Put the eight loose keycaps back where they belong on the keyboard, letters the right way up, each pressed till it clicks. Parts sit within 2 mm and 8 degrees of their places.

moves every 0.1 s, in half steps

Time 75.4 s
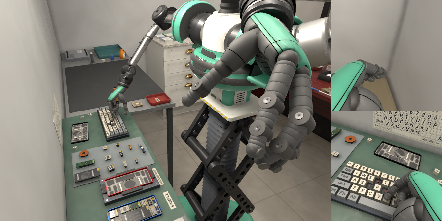C529 R443643495524590464407511465022t515520624i515572626m506544574r491540566l479539560e500542566 L518531299435568466457505590096t515512623i521394624m504394625r487393622l472396602e621512351

R500516500
R502520499502500499500i499502500
R503526501
R505532502i498505501
R506536504i498507501
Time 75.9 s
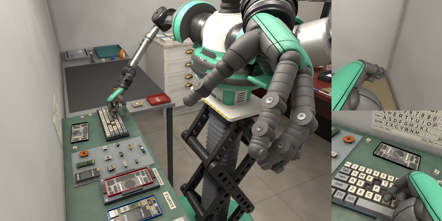C529 R442644495521591464407508465019t515521624i516566624m506544574r491540566l479539560e499544566 L518531298435568466457505590096t515512623i521394624m504394625r487393622l472396602e621512351

Ri498510502
R513534505i497512503
R513532505i497514504
Ri496516504
R513530505i496518504
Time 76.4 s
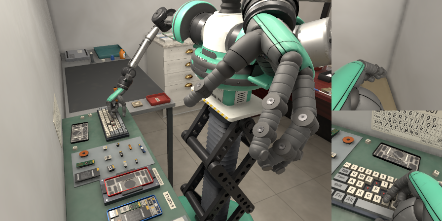C529 R442644495520591463406507465018t515521624i517565623m506544574r491540566l479539560e499545566 L518531298435568466457505590096t515512623i521394624m504394625r487393622l472396602e621512351

R513508505i496519503
R512482503504500494500t500504500i497511503
R495474489502504499500i499500500
R479474472497506503500t501508499i502486498m500500498r500500498l500500498
R468482453497508503500t501508498i502485497m500500497r500500497
